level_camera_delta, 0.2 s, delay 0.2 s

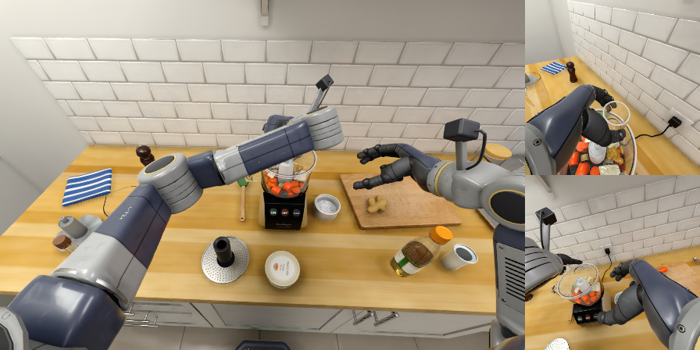R 218 326 327, -68 67 31, 41 -1 91, 75, tips 15 2 124, 23 91 126, 6 91 125, -10 40 66, -22 39 59. L 69 363 521, 27 73 62, 91 2 -42, 46, tips 18 -16 125, 23 -76 125, 6 -76 124, -10 -43 56, -22 -42 51. Base. Head 2 46. Camera 657, 0 72 69, 100 0 0

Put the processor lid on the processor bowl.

R501501501500500500501t500500500i500500500m500500500r500500500l500500500 L512502500500517499485t499472493i498517497m500516495r500500500l500500500 B500500500 E500500
